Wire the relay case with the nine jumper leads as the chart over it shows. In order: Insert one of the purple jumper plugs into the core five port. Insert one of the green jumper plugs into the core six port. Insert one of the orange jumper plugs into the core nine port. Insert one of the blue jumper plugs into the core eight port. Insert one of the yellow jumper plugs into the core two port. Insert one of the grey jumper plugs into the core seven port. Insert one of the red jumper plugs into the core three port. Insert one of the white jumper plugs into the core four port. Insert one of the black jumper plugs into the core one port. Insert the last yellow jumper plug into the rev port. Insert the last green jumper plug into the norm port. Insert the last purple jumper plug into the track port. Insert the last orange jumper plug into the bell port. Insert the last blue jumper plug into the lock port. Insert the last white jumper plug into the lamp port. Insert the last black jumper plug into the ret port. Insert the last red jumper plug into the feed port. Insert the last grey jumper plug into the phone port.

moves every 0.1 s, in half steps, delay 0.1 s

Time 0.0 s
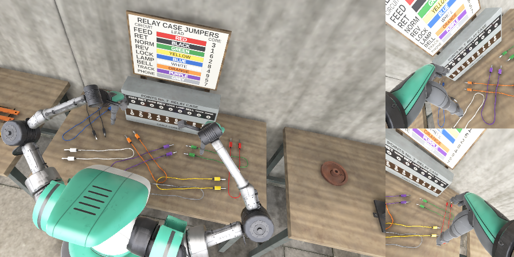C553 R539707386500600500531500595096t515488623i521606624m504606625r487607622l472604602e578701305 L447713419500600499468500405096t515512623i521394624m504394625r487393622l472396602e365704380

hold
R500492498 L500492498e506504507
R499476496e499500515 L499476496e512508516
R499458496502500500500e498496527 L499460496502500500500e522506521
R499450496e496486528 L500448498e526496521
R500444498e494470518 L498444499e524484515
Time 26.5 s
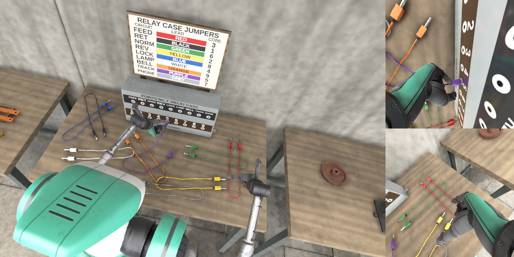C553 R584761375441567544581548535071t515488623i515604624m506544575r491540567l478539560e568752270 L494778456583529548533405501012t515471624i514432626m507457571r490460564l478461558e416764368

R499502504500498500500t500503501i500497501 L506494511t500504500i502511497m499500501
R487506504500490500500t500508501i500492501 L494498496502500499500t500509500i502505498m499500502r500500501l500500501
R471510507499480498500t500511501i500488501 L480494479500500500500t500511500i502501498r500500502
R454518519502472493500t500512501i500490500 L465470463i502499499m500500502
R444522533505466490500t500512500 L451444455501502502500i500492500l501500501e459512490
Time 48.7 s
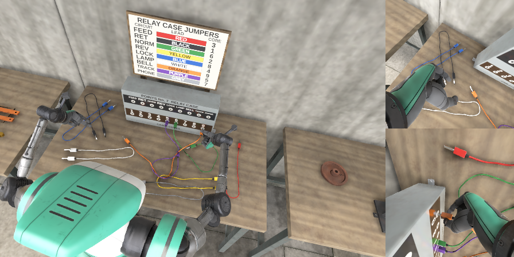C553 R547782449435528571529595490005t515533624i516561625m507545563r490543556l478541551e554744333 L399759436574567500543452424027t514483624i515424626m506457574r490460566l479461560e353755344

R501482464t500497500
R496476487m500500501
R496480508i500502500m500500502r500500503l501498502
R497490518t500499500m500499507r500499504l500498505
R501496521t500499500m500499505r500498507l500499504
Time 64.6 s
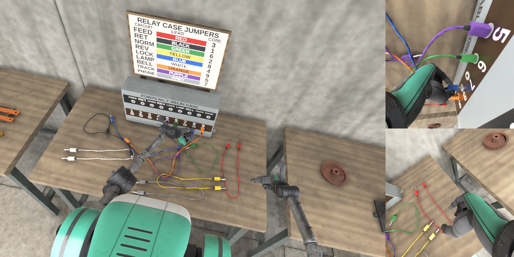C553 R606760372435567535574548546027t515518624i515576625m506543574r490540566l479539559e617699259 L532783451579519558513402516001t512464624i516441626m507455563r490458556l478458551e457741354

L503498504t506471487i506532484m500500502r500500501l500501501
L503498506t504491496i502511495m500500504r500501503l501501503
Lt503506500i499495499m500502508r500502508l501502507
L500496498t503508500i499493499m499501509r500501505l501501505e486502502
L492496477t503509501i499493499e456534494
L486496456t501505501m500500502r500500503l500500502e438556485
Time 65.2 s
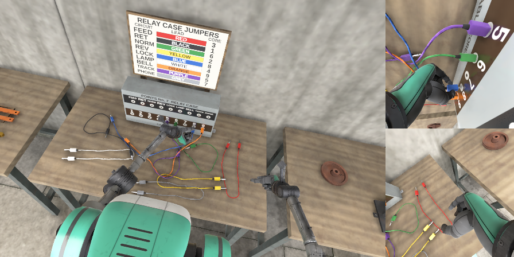C553 R606760372435567535574548546027t515518624i515576625m506543574r490540566l479539559e617699259 L532783451579519558513402515006t514468624i515437625m507457571r490459562l479460557e457741354

L489488461t500501500i500499500m500500501
L497476482500500500500t500499500m500500501r500500504
L503480504i500501501r500501502l500500501
L504490513i500501500
L506494521
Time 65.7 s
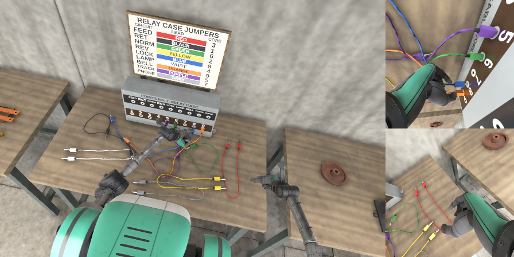C553 R606759372435567535574548546027t515518624i515576625m506543574r490540566l479539559e617699259 L531780445579519558513402516012t515472624i515433625m506457574r490460566l479460559e448747352

L507492525i500502500
L509492527i500503500
L510490533
L511496526i501508499
hold
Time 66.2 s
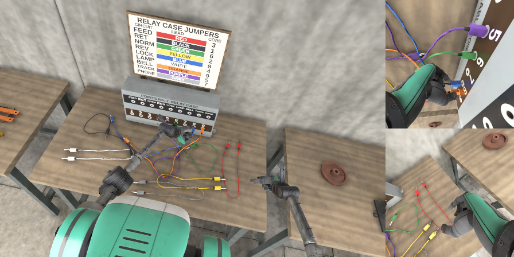C553 R606759371435567535575548546027t515518624i515576625m506543574r490540566l479539559e616699259 L531779449579521558513402517014t515472624i514429626m506456574r490460567l478460559e454741354

Li502510498
Li502510498
L505494505t500503500i502508498
L490496490502500500500t500509500i502501499e467520498
L474494470t500510500i502499499
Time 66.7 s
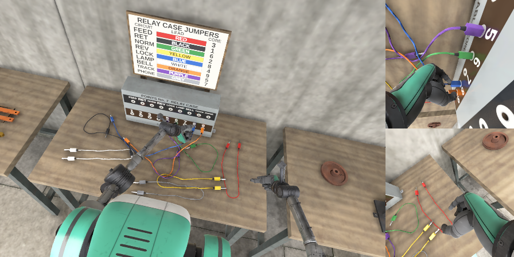C553 R606759371435567535575548546027t515518624i515576625m506543574r490540566l479539559e617699259 L531779451579521558513402517015t515473624i515430626m506456574r490460567l478460559e455740355

L462468456500500500500t500508500i501497499
L461438450500500502500i499494500
L479420453501508508500i499495500
L500428453501520514500
L517452458501528518500
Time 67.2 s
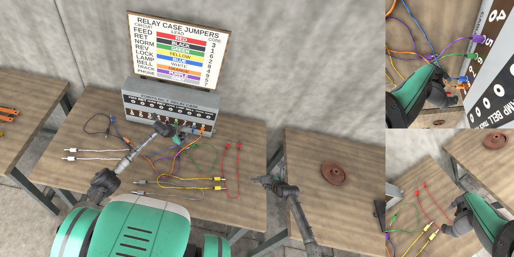C553 R606759372435567535575548546027t515518624i515576625m506543574r490540566l479539559e617699259 L525765438581524553519403515027t515483624i515425625m506456574r490460567l478460559e439746354

L523474461504532522500
L528488462504534524500e511472514
L528488462506534523500
L526492463508532523500
L527496460508532523500
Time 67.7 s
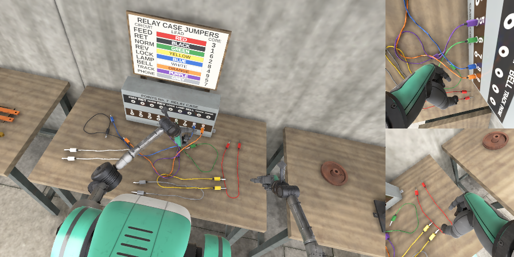C553 R606760372435567535574548546027t515518624i515576625m506543574r490540566l479539559e617699259 L531762429587538533539408504027t515483624i515424625m506456574r490460567l478460559e441741357

L529502460510532523500
L531508458512532520500
L531514456514532520500
L530518454516532520500
L530524454518530521500
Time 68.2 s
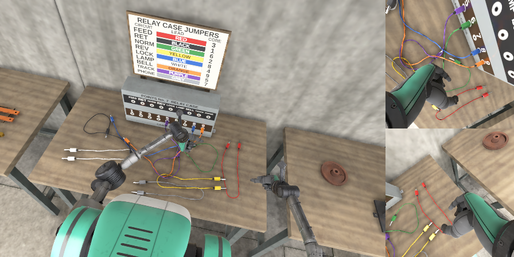C553 R606760372435567535574548546027t515518624i515576625m506543574r490540566l479539559e617699259 L539764417585552513553417481027t515483624i515424625m506456574r490460567l478460559e445739357

L530530454520530519500
L532536450520530519500
L532540450521528516500
L531540448523528516500
L531540448523528514500e505508495
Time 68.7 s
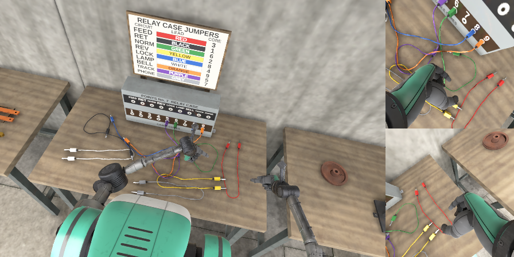C553 R606760372435567535574548546027t515518624i515576625m506543574r490540566l479539559e617699259 L546773404577564503557433453027t515483624i515424625m506456574r490460567l478460559e448741356

L532540450525528514500
L530540452524528512500
L530534454524530512500
L529528458526528511500
L530520464526528510500
